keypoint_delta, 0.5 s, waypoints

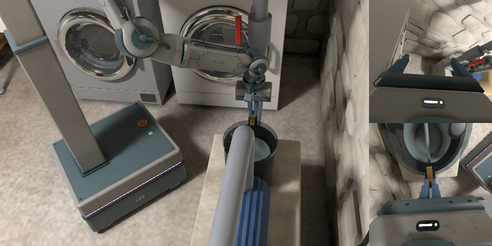R 129 834 829, 0 100 0, -98 0 22, 6. L 80 562 1403, 74 53 -41, -21 -39 -89, 110. Camera 1453, -9 72 69, 99 13 0

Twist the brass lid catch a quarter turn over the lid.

R500500500521499494479499505 L499500500501500500501500500
